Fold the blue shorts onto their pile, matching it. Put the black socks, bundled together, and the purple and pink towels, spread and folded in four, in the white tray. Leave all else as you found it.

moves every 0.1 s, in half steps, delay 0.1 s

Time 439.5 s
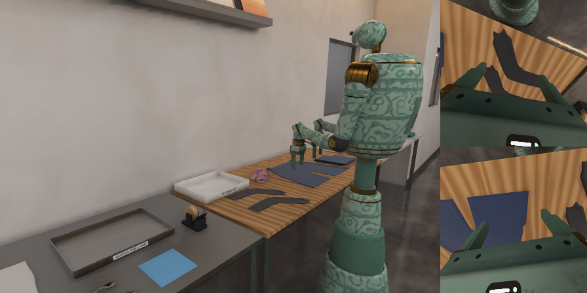C512 R669617716500600500439500420110e711563658 L613613639500600500440500420110e643562573

hold
R502500501
R506502502503496497500
R513506507508490490500
R519508513512482485500
R523508519516476480500
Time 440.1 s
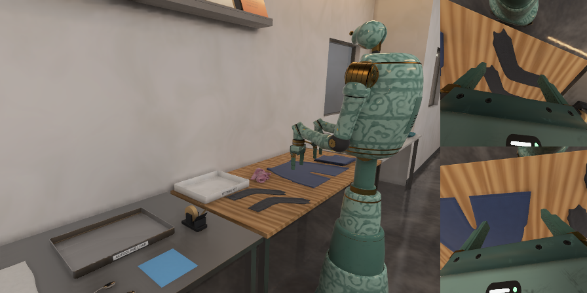C512 R671618718505600504444506417110e713563658 L613613639500600500440500420110e643562573

R529508525522470474500e510502497
R534506529527462467500e510502495
R534502535529452459500e516502497
R532494541531444454500e517502500
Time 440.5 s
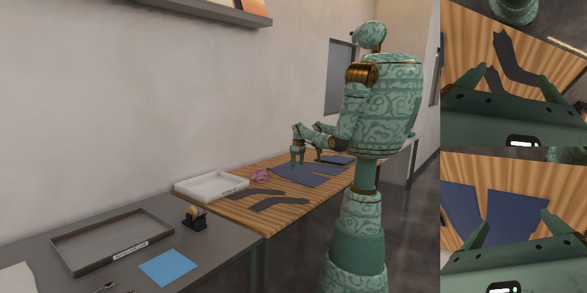C512 R678620724524594525472531409110e715564658 L613613639500600500440500420110e643562573

R525484545534438446500e522502499
R512474544536430441500e524502498
R496466541538420433500e529502497
R472458531541414425500e530500498
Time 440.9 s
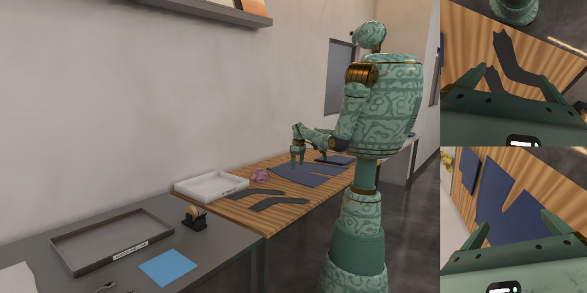C512 R682616734537569563536552423110e721564658 L613613639500600500440500420110e643562573

R444452514546406419500e533500497
R409448493548396413500e535500497
R380450473550394414500e533500503
R369456462545404427500e526498509
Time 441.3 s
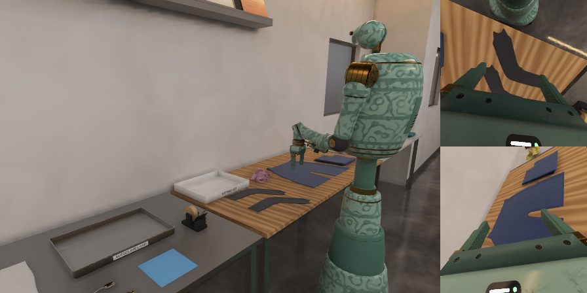C512 R666605735503524597598520492110e727564658 L613613639500600500440500420110e643562573

R375458464537418443500e519498513
R384458470534426453500e513498517
R392460464532430458500e510496519
R398462453536430458500e508496520
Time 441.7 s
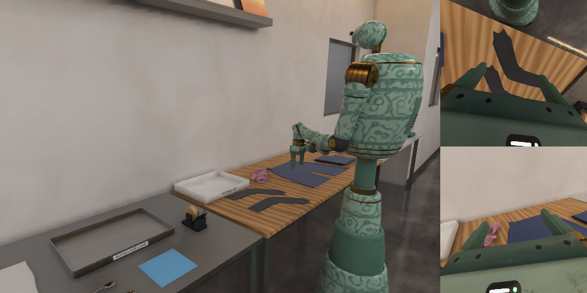C512 R639596727450507586581471550110e730564661 L613613639500600500440500420110e643562573

R408470442538432458500e508496520
R418478431542432458500e507496522
R434486424546432459500e509496522
R450496419546432459500
